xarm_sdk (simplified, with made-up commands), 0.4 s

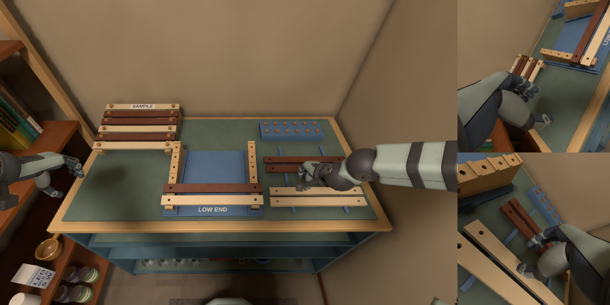R 507 -251 95, 1 0 -100, 100 0 1, 33, tips 12 16 104, 20 62 106, 5 63 105, -9 34 56. L 396 379 258, 1 -1 -100, -94 34 -1, 45, tips 13 -11 104, 18 -68 105, 3 -68 106, -11 -68 102. Base. Head 0 49. Camera 132 0 671, 66 0 -75, 0 -100 0
right.set_servo_cartesian([506.5, -251.2, 95.4, 179.3, -0.1, 90.1])
right.set_gripper_position(352)
right.move_thumb(12.3, 16.2, 104.3)
right.move_index(19.6, 61.8, 105.6)
right.move_middle(4.8, 62.6, 104.8)
right.move_ring(-8.7, 33.8, 55.5)
left.set_servo_cartesian([396.2, 379.2, 257.5, -179.4, -0.6, -110.1])
left.set_gripper_position(470)
left.move_thumb(12.6, -10.6, 104.3)
left.move_index(17.6, -67.7, 105.1)
left.move_middle(3.1, -67.8, 105.5)
left.move_ring(-10.6, -68.1, 102.1)
base.move(0.0, 0.0, 0.0)
head.move(0.0, 48.8)

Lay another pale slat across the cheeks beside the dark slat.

right.set_servo_cartesian([508.6, -315.7, 71.3, 179.4, 0.4, 90.1])
right.set_gripper_position(351)
right.move_thumb(12.5, 16.3, 104.3)
right.move_index(19.6, 61.7, 105.7)
right.move_middle(4.8, 62.7, 104.8)
right.move_ring(-8.8, 33.8, 55.1)
left.set_servo_cartesian([396.1, 378.5, 257.6, -179.4, -0.5, -110.1])
left.set_gripper_position(472)
left.move_thumb(12.7, -10.2, 104.1)
left.move_index(17.7, -67.5, 104.8)
left.move_middle(3.1, -68.0, 105.6)
left.move_ring(-10.6, -68.3, 102.1)
head.move(-0.1, 48.6)
